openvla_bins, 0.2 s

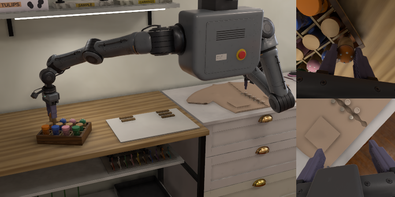R 619 -66 2056, 17 66 73, 95 8 -29, 94. L -501 85 1861, 3 94 34, -62 -25 75, 35. Camera 812, -2 -94 -35

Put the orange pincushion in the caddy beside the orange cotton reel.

128 128 128 128 128 128 255 129 144 134 128 128 128 84
